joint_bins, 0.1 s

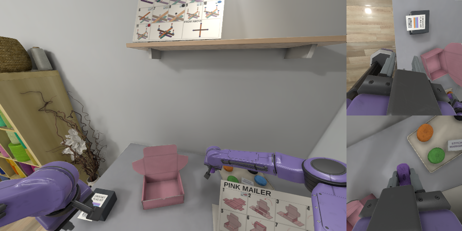R joints 114 63 47 102 -95 -74 111, 566 -415 936, 36 -33 -87, -67 -74 0, 32. L joints 152 49 47 132 -46 -90 143, 409 195 1112, 26 13 -96, 73 -67 11, 47. Torso joints 790. Base. Camera 139 -27 1539, 87 -26 -43, -29 -96 0

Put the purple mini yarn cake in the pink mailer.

126 119 132 132 131 124 134 87 128 128 128 128 128 128 128 129 128 128 128 128
